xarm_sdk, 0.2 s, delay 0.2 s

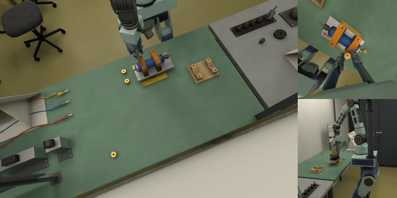R 342 -146 147, 0 1 -100, 76 -65 0, 24. Base. Camera 832 -214 789, -37 4 -93, 36 93 -11
arm.set_servo_cartesian([342.2, -146.1, 147.1, -179.8, -0.3, 49.8])
arm.set_gripper_position(150)
base.move(0.0, 0.0, 0.0)

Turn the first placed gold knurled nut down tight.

arm.set_servo_cartesian([342.4, -147.8, 147.1, -179.7, 0.1, -1.3])
arm.set_gripper_position(0)
base.move(-0.1, -0.1, 0.0)
